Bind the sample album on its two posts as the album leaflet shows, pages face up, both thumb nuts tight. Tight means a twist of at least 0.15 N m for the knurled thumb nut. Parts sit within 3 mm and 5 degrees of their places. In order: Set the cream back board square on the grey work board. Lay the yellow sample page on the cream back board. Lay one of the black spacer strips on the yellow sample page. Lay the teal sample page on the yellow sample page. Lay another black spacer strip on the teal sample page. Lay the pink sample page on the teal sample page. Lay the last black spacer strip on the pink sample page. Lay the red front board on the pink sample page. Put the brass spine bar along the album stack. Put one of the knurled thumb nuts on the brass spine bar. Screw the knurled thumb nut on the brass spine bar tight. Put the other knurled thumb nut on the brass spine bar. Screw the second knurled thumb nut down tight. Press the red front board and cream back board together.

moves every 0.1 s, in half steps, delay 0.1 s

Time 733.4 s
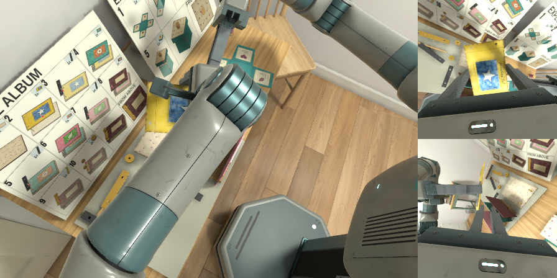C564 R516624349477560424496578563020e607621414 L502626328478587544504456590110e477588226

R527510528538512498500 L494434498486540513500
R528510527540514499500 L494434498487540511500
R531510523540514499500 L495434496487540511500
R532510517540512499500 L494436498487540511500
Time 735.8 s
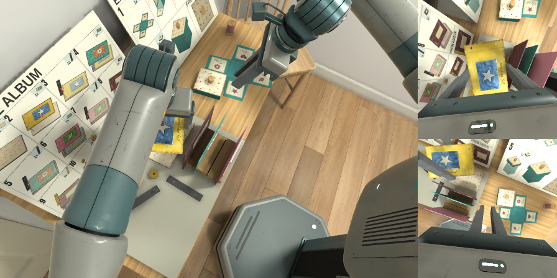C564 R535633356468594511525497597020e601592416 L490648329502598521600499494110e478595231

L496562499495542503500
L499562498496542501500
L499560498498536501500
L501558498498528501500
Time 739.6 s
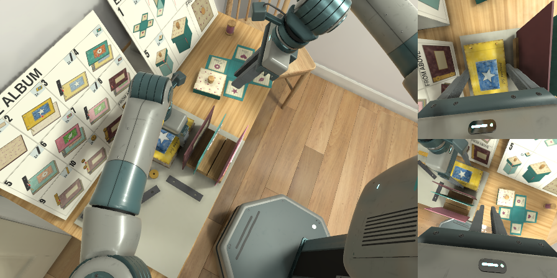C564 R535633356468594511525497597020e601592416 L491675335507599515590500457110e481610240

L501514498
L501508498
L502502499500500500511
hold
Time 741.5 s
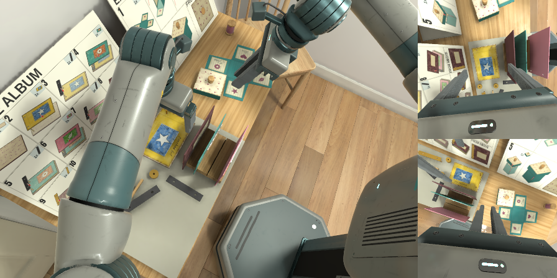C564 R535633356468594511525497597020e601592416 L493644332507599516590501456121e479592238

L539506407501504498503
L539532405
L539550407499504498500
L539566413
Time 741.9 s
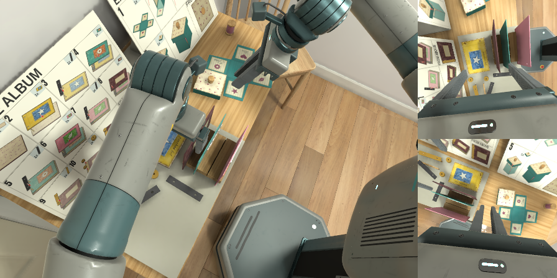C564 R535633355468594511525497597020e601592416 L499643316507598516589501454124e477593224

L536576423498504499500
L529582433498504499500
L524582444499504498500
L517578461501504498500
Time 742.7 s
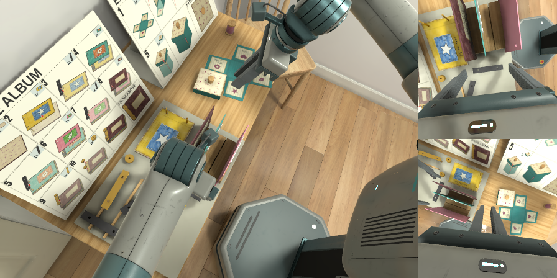C564 R535633355468594511525497597020e601592416 L507669297509598515587500451124e477609206

hold
hold
hold
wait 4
L500510500
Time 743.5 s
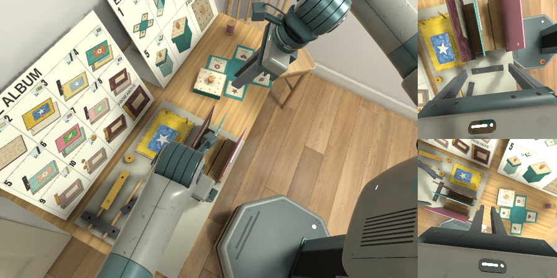C564 R535633355468594511525497597020e601592416 L508671297509598515587500451124e478611206

L500520500
L500532500
L501532498
L501528498
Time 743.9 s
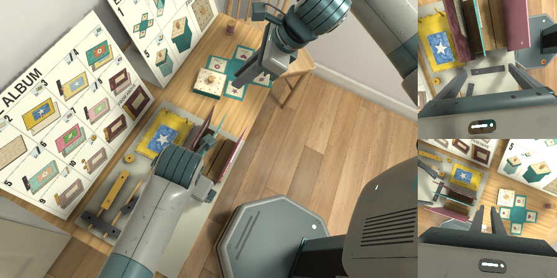C564 R535633355468594511525497597020e601592416 L507675297509598515587500450124e478612206

L501520498
hold
hold
hold
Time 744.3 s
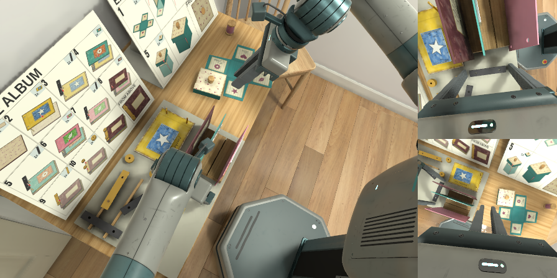C564 R535633355468594511525497597020e601592416 L507679297509598515587500450124e478615205

L502498501500500500482
hold
hold
hold
L501498498500500500495
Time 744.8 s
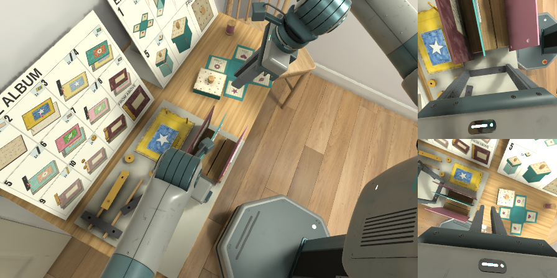C564 R535633355468594511525497597020e601592416 L507679297509598515587500450110e478615205

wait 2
L502484499
L502464499
L502434499
L502410501
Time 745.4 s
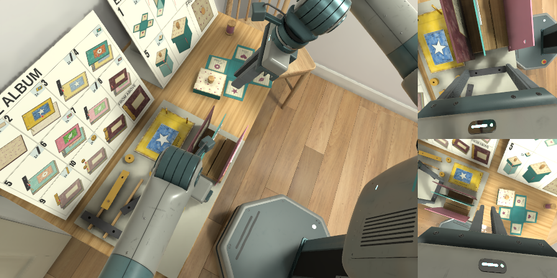C564 R535633355468594511525497597020e601592416 L507675297509598515587500451110e478614205

L502390501
L501384504
L497386518e494430529
L495396534498498499500
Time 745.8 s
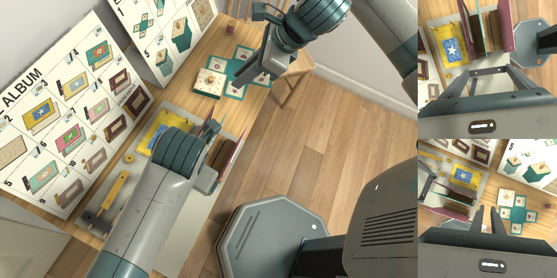C564 R535633355468594511525497597020e601592416 L507656298509598515587500450110e477604207

L489410559500496500500
L488428580
L484448595499496502500
L483466605499496502500
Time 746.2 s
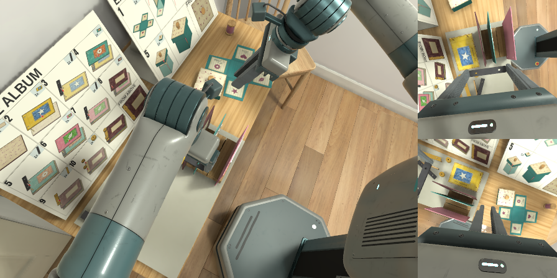C564 R535633355468594511525497597020e601592416 L505641309509598515588499452110e476593217

L481484611501496502500
L481496613501496502500
L479514611502496501500
L481530605504496501500
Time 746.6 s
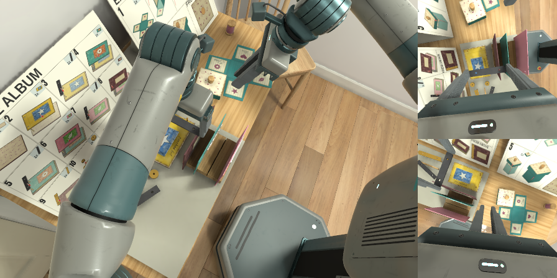C564 R535633356468594511525497597020e601592416 L501638329509599514589499454110e478590236

L482550593503494503500
L487562577
L489574553501496502500
L493582531
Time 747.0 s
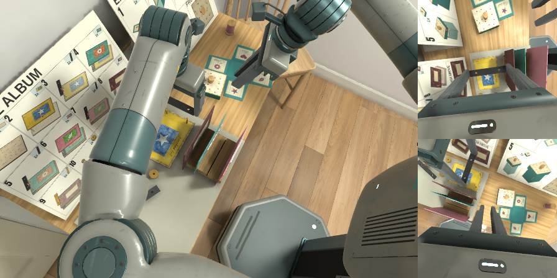C564 R535633356468594511525497597020e601592416 L498647345508599515590499457110e483593251

L497586512502498501500
L498582501
L499566496
L501546496
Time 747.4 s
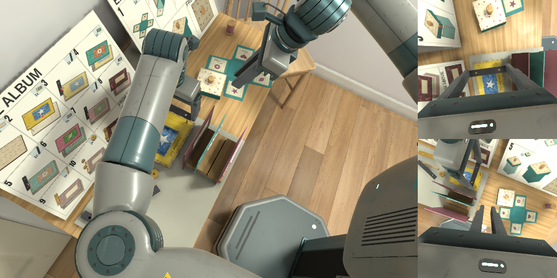C564 R535633356468594511525497597020e601592416 L497662348508599515591500457110e484601254

L501524496
hold
hold
hold
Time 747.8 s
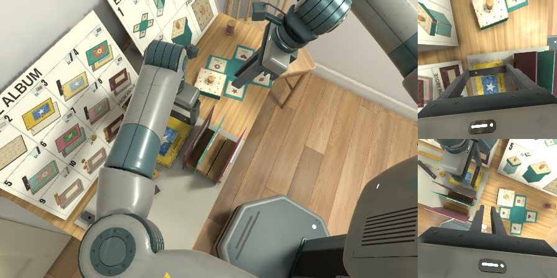C564 R535633356468594511525497597020e601592416 L497667348507599515591500457110e484605253

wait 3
L505500505
L507502512502498501500
L510504515501498502500
L508504515
L506504510
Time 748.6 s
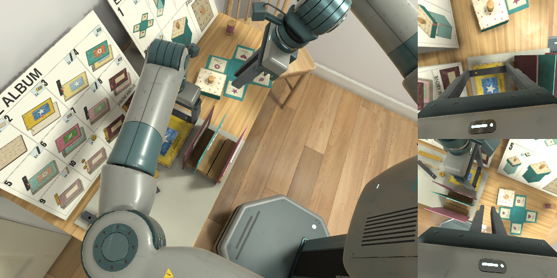C564 R535633356468594511525497597020e601592416 L498667350507598516591500458110e485606255

L503506503
L502508499
L501510498
L501510498
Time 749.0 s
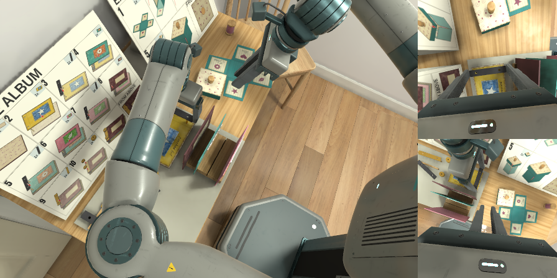C564 R535633356468594511525497597020e601592416 L499669352506599516591501458110e486606256

L501510498
L501508498
L501508498
hold
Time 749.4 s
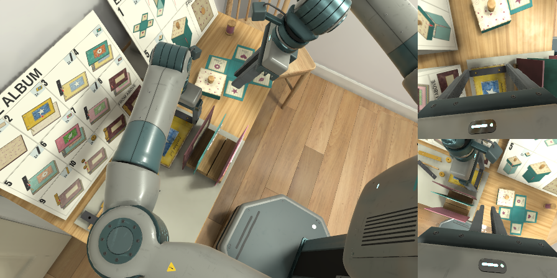C564 R535633356468594511525497597020e601592416 L499671352506599516591501458110e486607256

hold
hold
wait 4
L501504496
L501510496
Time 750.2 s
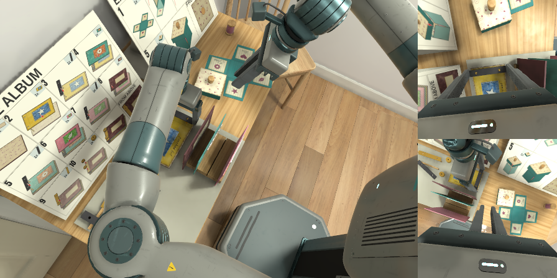C564 R535633356468594511525497597020e601592416 L499672352506599516591501458110e486608256

L501518496
L501522498
L501520498
L501516498
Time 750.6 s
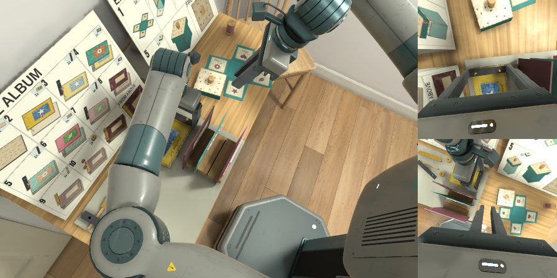C564 R535633356468594511525497597020e601592416 L499675352507599516591501458110e486610256

hold
L501502498500500500511
hold
hold
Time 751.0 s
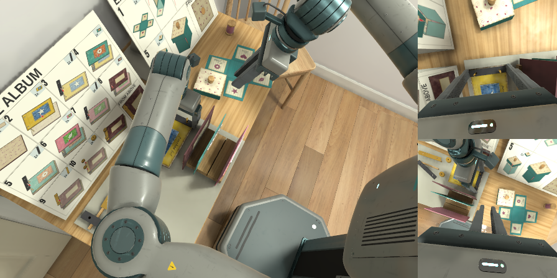C564 R535633356468594511525497597020e601592416 L499677352506599516591501458121e487611256

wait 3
L501482496
L501464496
L501438496
L502420494500498500500
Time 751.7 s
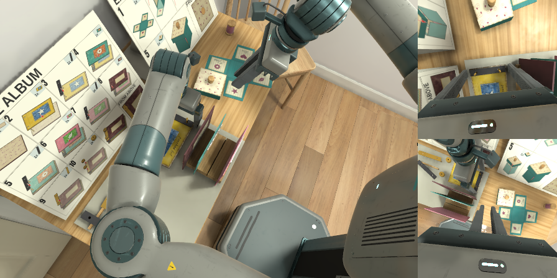C564 R535633356468594511525497597020e601592416 L499675352507599516591501458121e486610256

L503414490502492501500
L502418486502482501500
L501428482502470499500
L502434480505462497507
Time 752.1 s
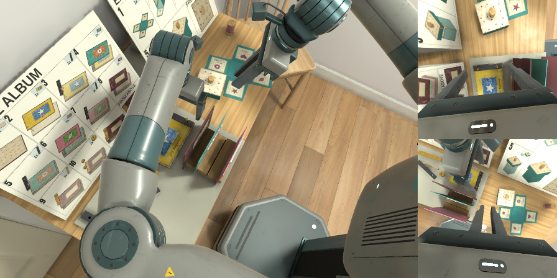C564 R535633356468594511525497597020e601592416 L499661351505598517593501463121e485602255

L500438477505456497500
L500440477505454497500
L502440480505454495500
L502438480507454496500
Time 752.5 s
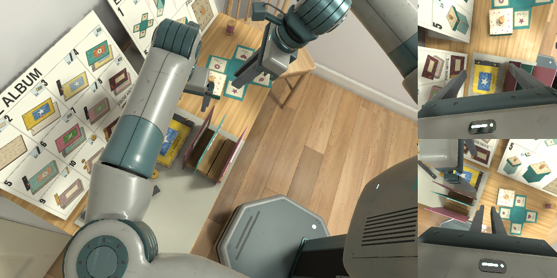C564 R535633356468594511525497597020e601592416 L499649347502598521599501488128e483596250

L502438478507456496500
L502440478507456496500
R500498494501494498500 L500438477508454494500
R498500491501486498500 L502440478508454494500e494466476
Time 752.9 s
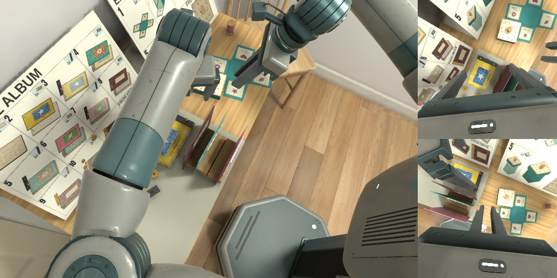C564 R535633356468594511525497597020e601592416 L499639344497597525599498516128e481591246

R496504486501476496500 L501442475508456494500
R495506482502468494500 L502444471508456492500
R494506477500462492500 L503446466510456493500
R494508476500460492500 L503450459510456493500
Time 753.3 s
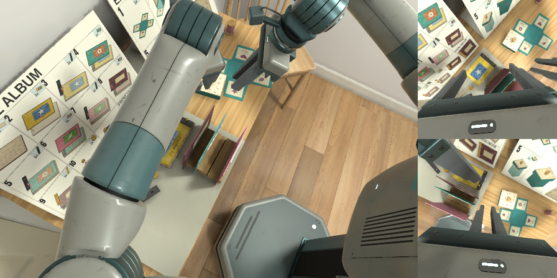C564 R535633354469595508512496599020e601593415 L499628340494595529590493543128e480585241

R492508475500462494500 L504454457510456493500
R492508475499462496500 L504454457511456491500
R492508475499460496500 L504454455511456491500
R492508477499460496500 L504454455512456489500
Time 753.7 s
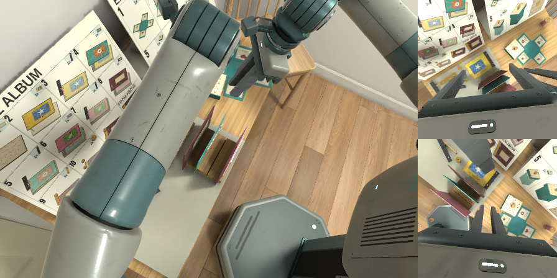C564 R533635350472596500488496599020e599595415 L500620333489594533574485566128e479581234

R490508476499460498500 L504454455512456489500
R492508475499462498500 L502456455513458489500
R492508475499462498500 L504458455513458489500
R492506475499462498500 L504460455513458489500
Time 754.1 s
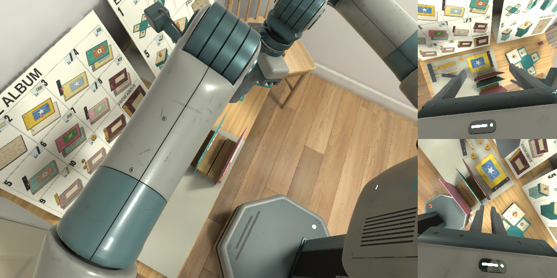C564 R531637346476597493463497593020e597597414 L500612325486592537552475582128e478577226

R492506477496460499500 L505474454513458489500
R492506477496460501500 L506490450514458487500
R492508477496460501500 L504508447514458487500
R492508475498460501500 L504518447515458485500
